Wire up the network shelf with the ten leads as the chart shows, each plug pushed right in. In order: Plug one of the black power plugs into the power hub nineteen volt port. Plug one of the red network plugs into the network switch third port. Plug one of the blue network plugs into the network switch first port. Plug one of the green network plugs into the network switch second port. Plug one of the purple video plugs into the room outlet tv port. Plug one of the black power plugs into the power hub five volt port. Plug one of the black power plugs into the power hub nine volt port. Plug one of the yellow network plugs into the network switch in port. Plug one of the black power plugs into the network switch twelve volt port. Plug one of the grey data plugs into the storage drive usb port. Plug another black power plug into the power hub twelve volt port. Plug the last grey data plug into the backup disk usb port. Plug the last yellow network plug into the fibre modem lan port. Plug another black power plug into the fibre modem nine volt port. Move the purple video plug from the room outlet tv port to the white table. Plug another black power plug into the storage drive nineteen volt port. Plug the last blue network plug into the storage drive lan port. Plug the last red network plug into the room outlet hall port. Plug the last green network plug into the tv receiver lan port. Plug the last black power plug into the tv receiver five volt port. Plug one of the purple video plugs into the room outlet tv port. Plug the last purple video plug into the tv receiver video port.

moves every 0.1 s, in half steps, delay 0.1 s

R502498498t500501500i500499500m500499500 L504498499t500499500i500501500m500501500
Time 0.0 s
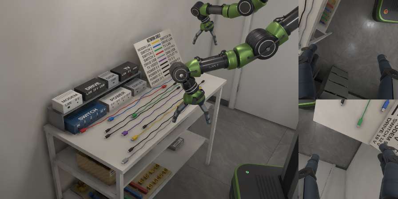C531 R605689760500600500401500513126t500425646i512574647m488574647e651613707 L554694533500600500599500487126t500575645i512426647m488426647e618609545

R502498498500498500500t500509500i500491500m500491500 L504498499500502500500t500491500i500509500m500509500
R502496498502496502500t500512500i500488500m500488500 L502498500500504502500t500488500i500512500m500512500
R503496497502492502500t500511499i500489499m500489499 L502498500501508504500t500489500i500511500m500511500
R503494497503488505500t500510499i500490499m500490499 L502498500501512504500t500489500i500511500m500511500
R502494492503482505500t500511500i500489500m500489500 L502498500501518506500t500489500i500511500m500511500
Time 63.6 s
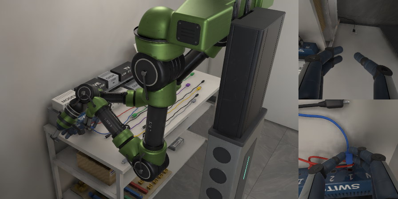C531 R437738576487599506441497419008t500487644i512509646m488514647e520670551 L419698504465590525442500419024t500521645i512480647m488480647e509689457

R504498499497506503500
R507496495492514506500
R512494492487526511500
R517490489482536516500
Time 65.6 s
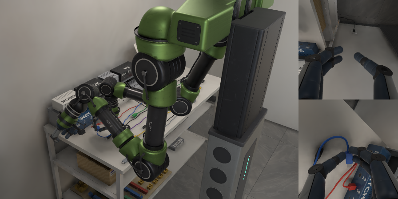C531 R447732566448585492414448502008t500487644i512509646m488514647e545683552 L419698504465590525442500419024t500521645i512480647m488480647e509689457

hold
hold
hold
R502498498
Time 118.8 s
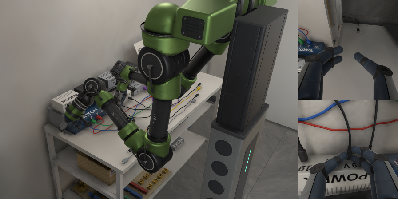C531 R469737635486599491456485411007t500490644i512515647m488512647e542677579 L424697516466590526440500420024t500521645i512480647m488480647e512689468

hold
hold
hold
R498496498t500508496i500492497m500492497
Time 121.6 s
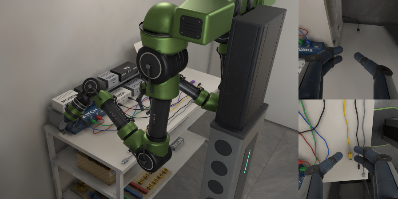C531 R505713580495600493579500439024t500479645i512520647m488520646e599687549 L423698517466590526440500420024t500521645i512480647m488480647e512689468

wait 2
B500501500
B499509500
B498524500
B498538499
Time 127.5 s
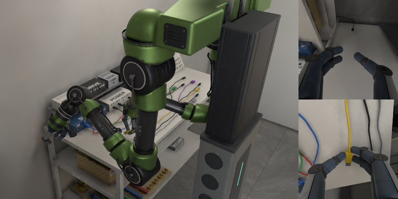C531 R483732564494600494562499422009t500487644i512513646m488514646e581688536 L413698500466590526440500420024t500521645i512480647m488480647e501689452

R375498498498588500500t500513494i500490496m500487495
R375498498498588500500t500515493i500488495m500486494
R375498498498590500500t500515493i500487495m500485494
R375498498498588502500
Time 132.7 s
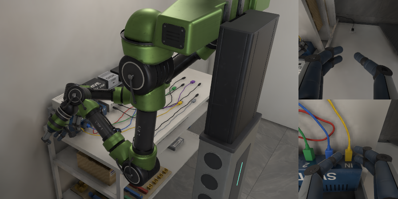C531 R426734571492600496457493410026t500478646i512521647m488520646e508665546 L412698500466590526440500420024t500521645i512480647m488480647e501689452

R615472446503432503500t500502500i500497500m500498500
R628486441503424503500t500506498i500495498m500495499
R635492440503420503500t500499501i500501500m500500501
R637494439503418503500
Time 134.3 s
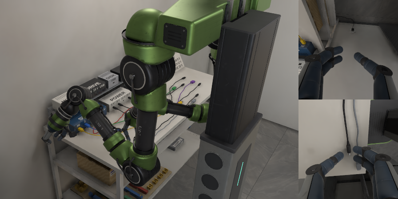C531 R489732542495600492580500440020t500481646i512518647m488518647e592686539 L412698500466590526440500420024t500521645i512480647m488480647e501689452

hold
hold
R499514496500498500500
R495528495502498498500
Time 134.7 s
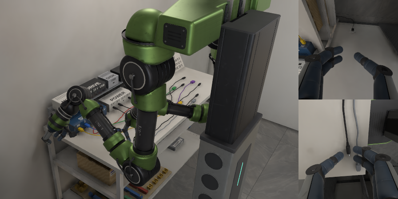C531 R489733542495600492580500440020t500481646i512518647m488518647e592686539 L412698500466590526440500420024t500521645i512480647m488480647e501689452

R495540495
R497542495502498500500
R498540498
R500532498t500505500i500496500m500495500
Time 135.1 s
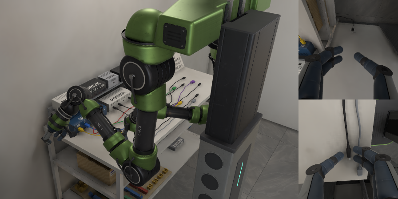C531 R488739542495600493581500441020t500481646i512518647m488518647e591686539 L412698500466590526440500420024t500521645i512480647m488480647e501689452

R500522498i500495500m500494500
Rt500506500i500495500m500494500
Rt500505500i500495501m500494500
Rt500501500m500498500
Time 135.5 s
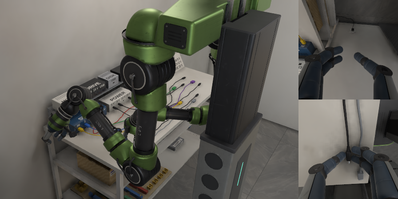C531 R488741542495600493581500441010t500487646i512514646m488513648e591686539 L413698500466590526440500420024t500521645i512480647m488480647e501689452

Ri500495500m500499499
Ri500494500
Rt500506498i500497499m500494498
Rt500513494i500492497m500488496
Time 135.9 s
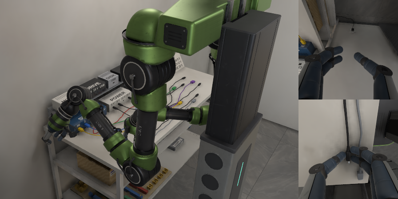C531 R488741541495600493581500441009t500487646i512513647m488512647e591686539 L413698500466590526440500420024t500521645i512480647m488480647e501689452

Rt500520490i500487494m500484493
R502504500t500519490i500486494m500484493
R502490500500502500500i500486495m500483493
R499472504500506500500t500518492
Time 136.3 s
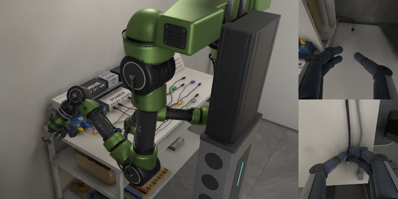C531 R488741542495600493581500441005t500489644i512512646m488511647e591686539 L413698500466590526440500420024t500521645i512480647m488480647e501689452

R491448521498520500500
R482434543498536500500t500513495i500490496m500487495
R469446575496558501500t500512495m500488495
R456468601494574499500
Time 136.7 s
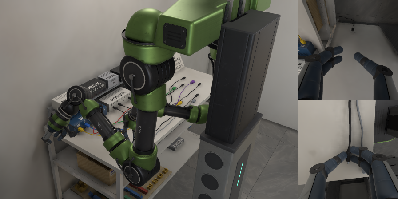C531 R486734545494600493573499432006t500489645i512512646m488511647e589687539 L412698500466590526440500420024t500521645i512480647m488480647e501689452

R448488619494584499500t500514494m500487494
R444496629494588499500t500515493i500488495m500485494
R445500631494588499500t500517492i500487495m500484493
R445500633496590499500t500518491i500486494m500483492
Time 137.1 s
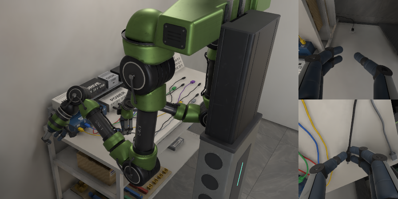C531 R477732566491599492532495405005t500489645i512512646m488511647e571689538 L412698500466590526440500420024t500521645i512480647m488480647e501689452

R445500633496590499500
R443500633496590499500
R443500633494590499500
R442502628494586499500
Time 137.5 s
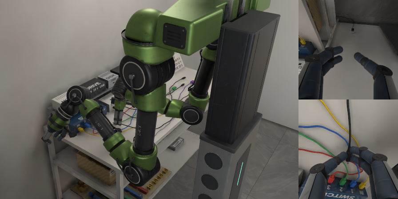C531 R467733586488599493483491402005t500490644i512512646m488511647e552687544 L412698500466590526440500420024t500521645i512480647m488480647e501689452

R444510612496572499500
R445520590498554498500
R455524562500534500500
R467520538500518500500
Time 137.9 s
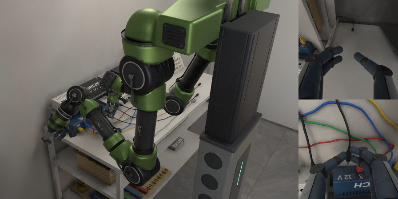C531 R458735602487599495452489413005t500490644i512512646m488511647e535681554 L412698500466590526440500420024t500521645i512480647m488480647e501689452

R481512518
Rt500515493i500488495m500485494
Rt500512495i500490496m500488495
hold
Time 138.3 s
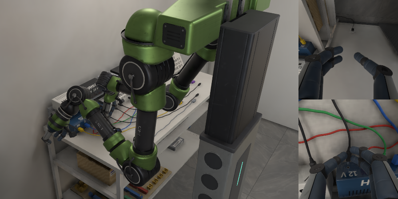C531 R456737605487599495449489415005t500489645i512512646m488511647e532679555 L413698500466590526440500420024t500521645i512480647m488480647e501689452

hold
hold
R500500502495496503500
R499500506490492508500
R498498508487488511500
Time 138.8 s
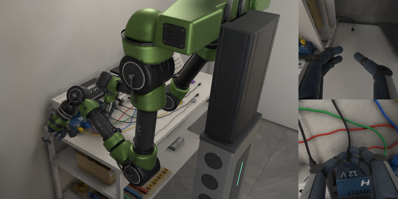C531 R455737605486599494450488414006t500489645i512512646m488511647e532679556 L412698500466590526440500420024t500521645i512480647m488480647e501689452

R498498510487488511500
R498498510490490508500
R494498509
R492498508
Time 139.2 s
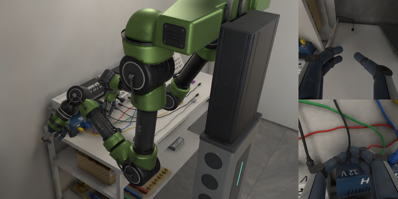C531 R455737606482598487455480413006t500489645i512512646m488511647e533679557 L412698500466590526440500420024t500521645i512480647m488480647e501689452

R490498508
R490498508
R490498508
R490498510t500513494m500486494
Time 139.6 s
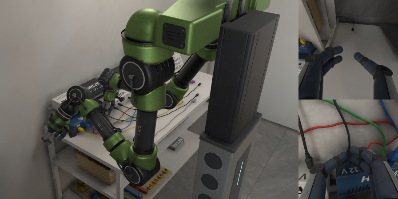C531 R453737607482597486457479412006t500489645i512512646m488511647e531678559 L412698500466590526440500420024t500521645i512480647m488480647e501689452

R487498511t500515493i500488495m500485493
R485498511t500517492i500487495m500483493
R485498513t500518491i500486494
R482498514
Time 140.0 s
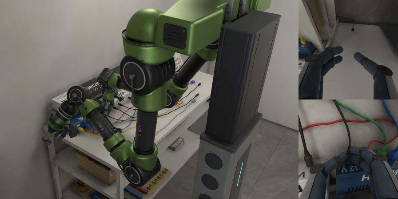C531 R452737608482597485457479412005t500490644i512513646m488511647e530677560 L413698500466590526440500420024t500521645i512480647m488480647e501689452

R480496516t500517492
R482498516
R480498516
R477498519
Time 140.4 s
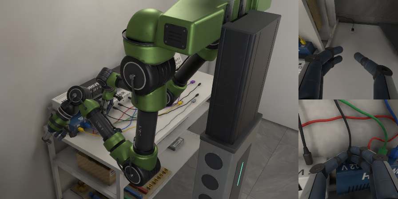C531 R451737609483597485457479412005t500491644i512514647m488512648e528676561 L413698500466590526440500420024t500521645i512480647m488480647e501689452

R473498520
R500500500502502502500
hold
R500500500
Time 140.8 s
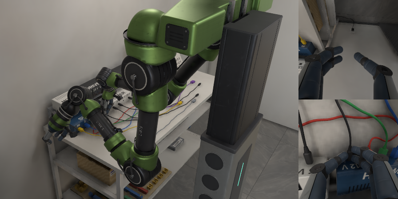C531 R451737609483597485457479412005t500491644i512514647m488512648e529676560 L413698500466590526440500420024t500521645i512480647m488480647e501689452

hold
hold
hold
R496498501502502502500t500509496i500491497m500490496
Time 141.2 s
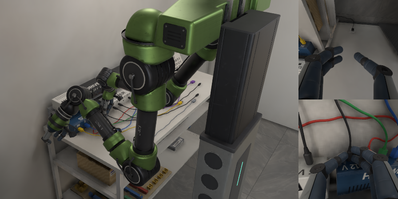C531 R451737609482597485457479412005t500491644i512514646m488512648e529677560 L412698500466590526440500420024t500521645i512480647m488480647e501689452

R498498500t500501500i500499500m500499500
Rt500499500i500501500m500501500
R500496498t500498500i500503500m500503500
R503486495502498502500t500497500i500504500m500503500
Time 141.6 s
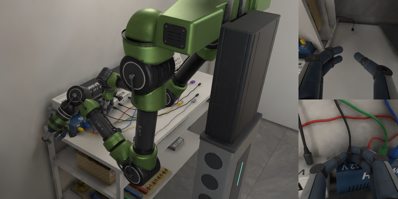C531 R451737609482597486456479413009t500489645i512516647m488514648e529677560 L412698500466590526440500420024t500521645i512480647m488480647e501689452

R511474488502494500500t500495500i500504499m500506499
R522458466502484500500t500494500m500504499
R534448440504470501500t500494501i500501500
R543458403508454502500t500494500i500501500m500503499
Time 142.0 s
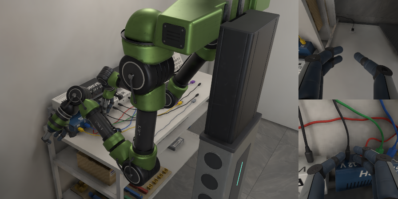C531 R452734607482597486459479411018t500484645i512519646m488518647e531678558 L412698500466590526440500420024t500521645i512480647m488480647e501689452

R549474374510442502500t500496500
R553488356510434502500t500498500i500501500
R556494347510430502500
R554496344510428502500
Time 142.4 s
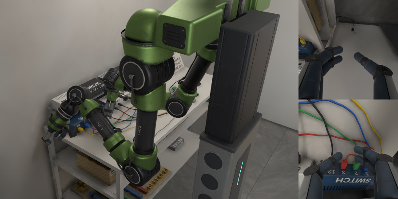C531 R460729587485598486490484402025t500479645i512520646m488521646e548686546 L413698500466590526440500420024t500521645i512480647m488480647e501689452

R554496344512428503500
R554496344512428503500
R556496345510430502500
R556496345510430502500m500499500
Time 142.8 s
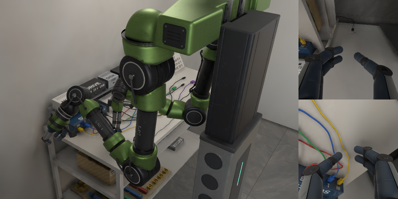C531 R469728563489599488528491404026t500478645i512521646m488521646e565689539 L412698500466590526440500420024t500521645i512480647m488480647e501689452

R556496345510428502500
R554496344510428502500
R553498348510430502500
R546510369508438502500
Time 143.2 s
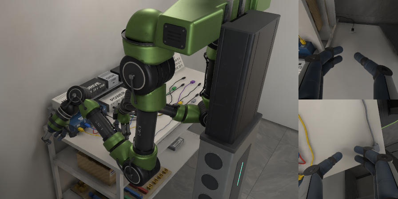C531 R477728539493599491562497422025t500478645i512521646m488520646e578688539 L412698500466590526440500420024t500521645i512480647m488480647e501689452

R538520398506450501500
R523526435502468500500
R514528466500482500500
R506520485
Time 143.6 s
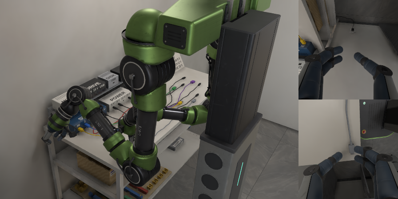C531 R483730524494600493579500439025t500478645i512521646m488520646e582688542 L412698500466590526440500420024t500521645i512480647m488480647e501689452

hold
hold
hold
hold
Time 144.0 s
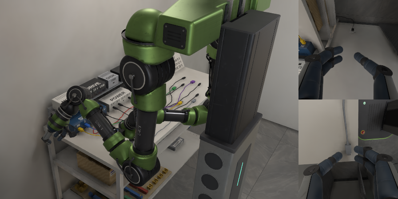C531 R483732523494600492581500442025t500478645i512521646m488520646e583688542 L412698500466590526440500420024t500521645i512480647m488480647e501689452

R500514500502500498500
R498528502
R498540502
R498542500
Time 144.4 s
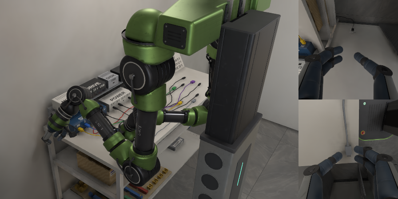C531 R483735523495600493581500442025t500478645i512521646m488520646e582688542 L412698500466590526440500420024t500521645i512480647m488480647e501689452

R500538500
R502532498t500503500i500496500m500496500
R502522498t500504500
Ri500495500m500495500
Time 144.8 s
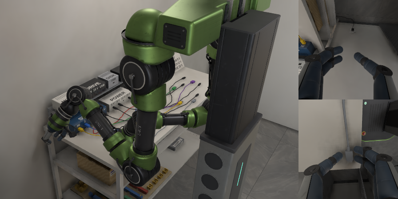C531 R483741523495600493581500442021t500481645i512518646m488518646e582688542 L412698500466590526440500420024t500521645i512480647m488480647e501689452

Rt500504500m500495500
Rt500504500i500496500m500495500
Rt500504500m500495500
Rt500499500m500501500
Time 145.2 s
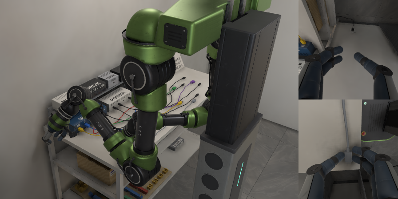C531 R483741523495600493581500442015t500484645i512516646m488515647e582688542 L413698500466590526440500420024t500521645i512480647m488480647e501689452

R502506500500500500500i500497501
Ri500497501m500500499
Ri500497501
Ri500496501
